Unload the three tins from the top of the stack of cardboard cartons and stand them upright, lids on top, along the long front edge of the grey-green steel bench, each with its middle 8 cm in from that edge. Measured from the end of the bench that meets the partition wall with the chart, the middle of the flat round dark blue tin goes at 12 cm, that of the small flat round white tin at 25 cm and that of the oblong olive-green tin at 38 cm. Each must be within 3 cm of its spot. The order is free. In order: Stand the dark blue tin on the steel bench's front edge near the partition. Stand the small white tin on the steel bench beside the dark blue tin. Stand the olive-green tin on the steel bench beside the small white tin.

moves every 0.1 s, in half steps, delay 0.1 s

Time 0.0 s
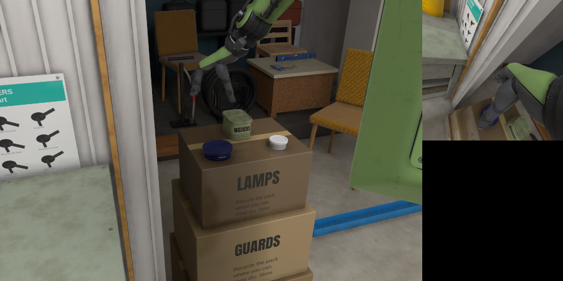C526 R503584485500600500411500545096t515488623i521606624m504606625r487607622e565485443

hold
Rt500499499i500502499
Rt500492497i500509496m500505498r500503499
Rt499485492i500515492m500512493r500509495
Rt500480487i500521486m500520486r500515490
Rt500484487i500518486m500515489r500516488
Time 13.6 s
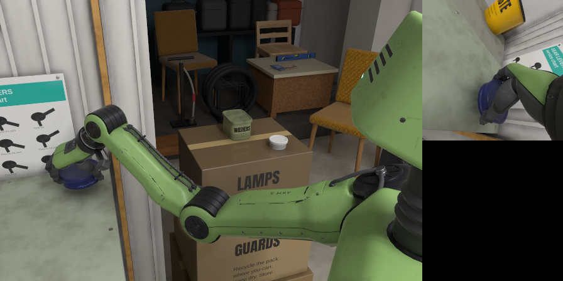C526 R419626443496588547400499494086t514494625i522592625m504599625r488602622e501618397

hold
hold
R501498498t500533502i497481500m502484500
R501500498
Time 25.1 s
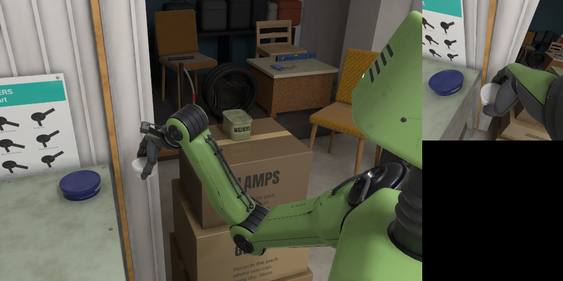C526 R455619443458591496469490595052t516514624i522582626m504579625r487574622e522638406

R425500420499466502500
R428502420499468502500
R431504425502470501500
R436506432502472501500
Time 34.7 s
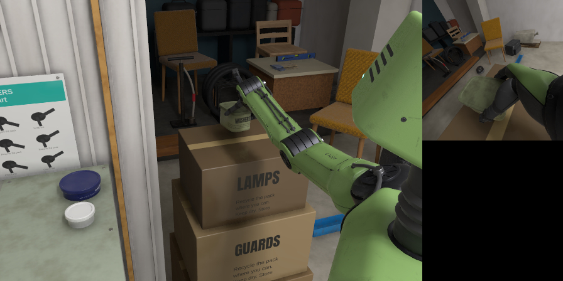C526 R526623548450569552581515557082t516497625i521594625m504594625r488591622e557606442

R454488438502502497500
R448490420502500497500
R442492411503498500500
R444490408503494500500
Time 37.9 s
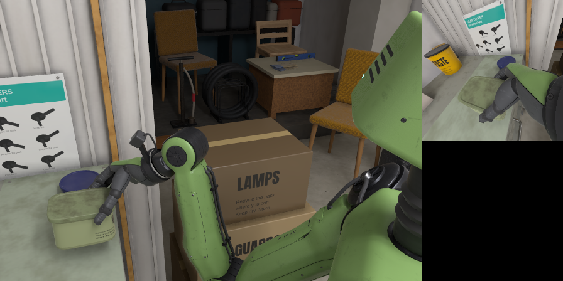C526 R445610391439567457451512586082t516497625i521593626m504594626r487591622e509643372

R493528467498488496500
R498532489
R501522498
hold
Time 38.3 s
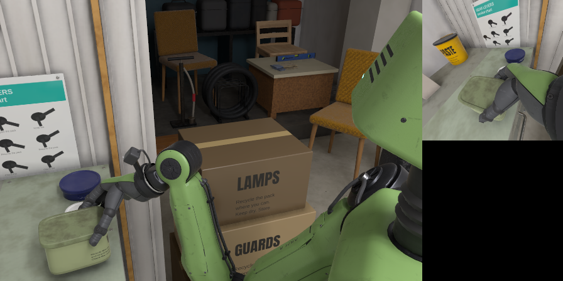C526 R444616386443567453447514584082t516497625i521593626m504594626r487591622e512646367

hold
Rt500532501
R500500500
R500506500
R501512498500498500500
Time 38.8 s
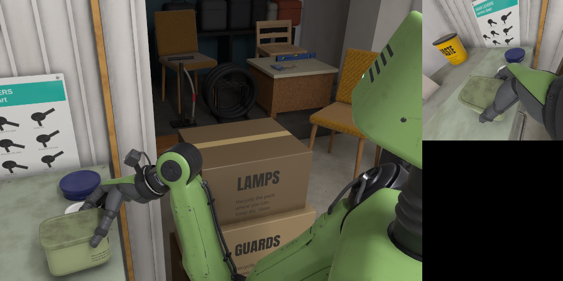C526 R444616386443567453447514584082t516497625i521593626m504594626r487591622e512646367

R501514498502498501500
R500512500t500524502i500481500m500490499r500497500
R500510500t500508501i500494501m500497500r500499500
R500508500501500498500t500499500i500501500m500501500r500501500
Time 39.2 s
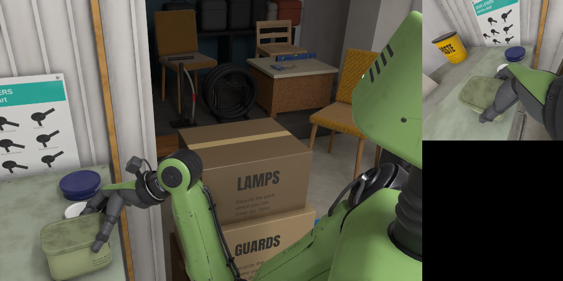C526 R444619386443568453446513583083t516496625i521593626m504594626r487591622e514648366

Rt500499500i500502500m500502500r500502500
R500496500t500498500i500503500m500503500r500504500
Rt500498500i500503500m500504500r500505500
Rt500492496i500511498m500512499r500515499
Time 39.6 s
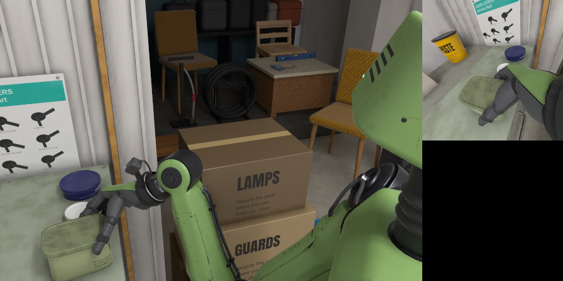C526 R444619386444568453446513583091t516492624i521598625m504597626r487595622e514648366

Rt499490495i500511497r501513499
Rt499493497i500507498
R500496500502500501500t499500501i500501500
R505472504502502504500r500501500
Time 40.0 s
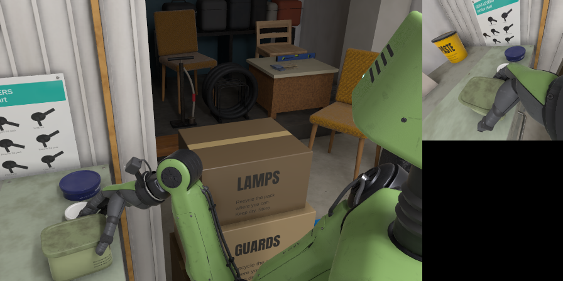C526 R444619386443568453446512583096t515484621i521609623m504608625r487608621e514648366

R512444507504504508500
R520422513506506515500
R527412518510508520500
R534420518512510524500
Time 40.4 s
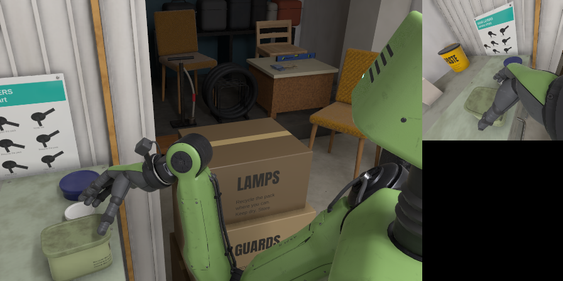C526 R448603389434563459449502586096t515486622i521608624m504608625r487608621e509643371

R538434519512510524500
R540450517510510520500
R535464514506508515500
R520480507504506508500
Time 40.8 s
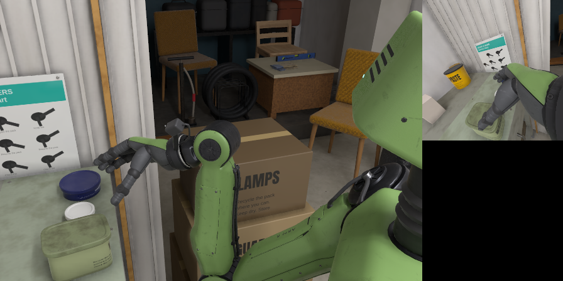C526 R456591394423555469456489589096t515486622i521608624m504608625r487608621e509641377

hold
R500500497500500500500
hold
R500500500
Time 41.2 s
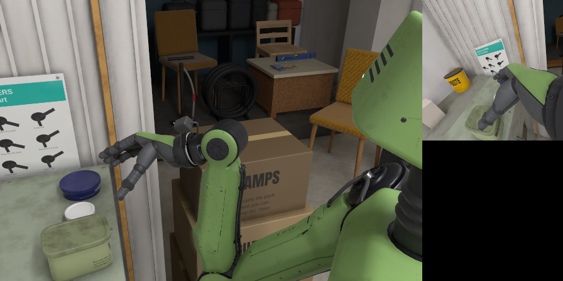C526 R456590394422554470457488589096t515486622i521608624m504608625r487608621e509641377

hold
hold
hold
hold
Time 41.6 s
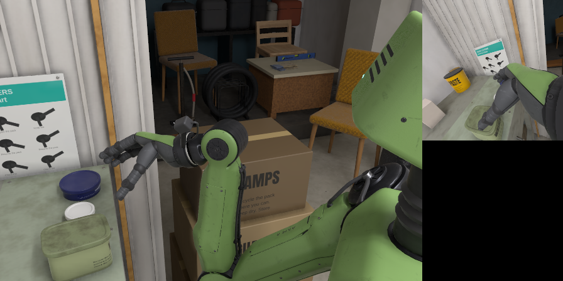C526 R456590394422554470457488589096t515486622i521608624m504608625r487608621e509641378

hold
hold
hold
hold
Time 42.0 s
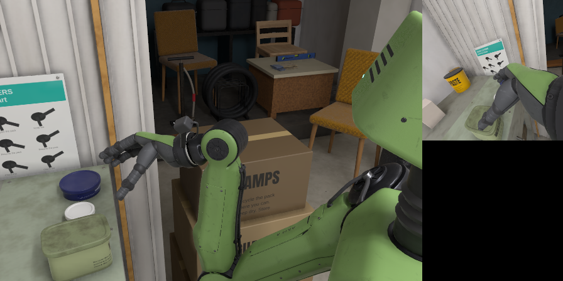C526 R456590394422554470457488589096t515486622i521608624m504608625r487608621e509641378

done
